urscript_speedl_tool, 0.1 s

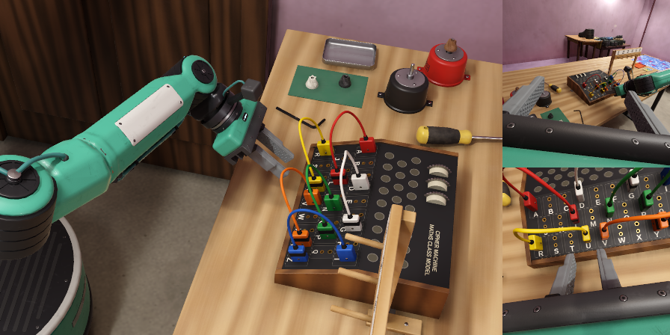R 71 843 824, 74 64 -18, -24 0 -97, 29. L -78 559 1282, 62 7 -78, -79 6 -61, 110. Camera 925, 2 72 69, 100 -2 0

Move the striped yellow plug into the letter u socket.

speedl(in_tool([-0.040, -0.002, -0.105, 0.00, 0.00, 0.00]), a=5) # right
rq_move(116) # right
speedl(in_tool([0.000, 0.000, 0.000, 0.00, 0.00, 0.00]), a=5) # left
rq_move(0) # left
